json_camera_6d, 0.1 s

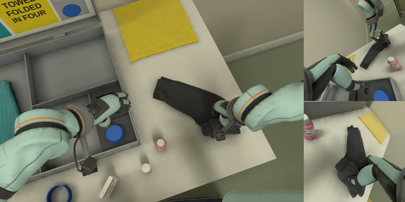R 193 69 626, 16 66 73, -27 -68 68, 5, tips 12 32 104, 17 50 104, 3 50 104. L -79 33 533, 14 26 96, -62 77 -12, 35, tips 12 -15 104, 18 -63 106, 3 -63 105. Base. Camera 666, -5 -37 -93
{"right": {"position": [0.193, 0.069, 0.626], "rotation": [-0.949, 0.306, -0.076, -0.274, -0.681, 0.679], "gripper": 0.005, "thumb": [0.012, 0.032, 0.104], "index": [0.017, 0.050, 0.104], "middle": [0.003, 0.050, 0.104]}, "left": {"position": [-0.079, 0.033, 0.533], "rotation": [0.770, 0.579, -0.267, -0.623, 0.773, -0.119], "gripper": 0.035, "thumb": [0.012, -0.015, 0.104], "index": [0.018, -0.063, 0.106], "middle": [0.003, -0.063, 0.105]}, "base": [0.000, 0.000, 0.000]}

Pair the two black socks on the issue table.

{"right": {"position": [0.191, 0.063, 0.631], "rotation": [-0.949, 0.306, -0.076, -0.257, -0.612, 0.748], "gripper": 0.000, "thumb": [0.015, 0.048, 0.097], "index": [0.017, 0.040, 0.101], "middle": [0.003, 0.047, 0.103]}, "left": {"position": [-0.079, 0.033, 0.533], "rotation": [0.771, 0.578, -0.268, -0.622, 0.774, -0.119], "gripper": 0.035, "thumb": [0.012, -0.015, 0.104], "index": [0.018, -0.063, 0.106], "middle": [0.003, -0.063, 0.105]}, "base": [0.000, 0.000, 0.000]}
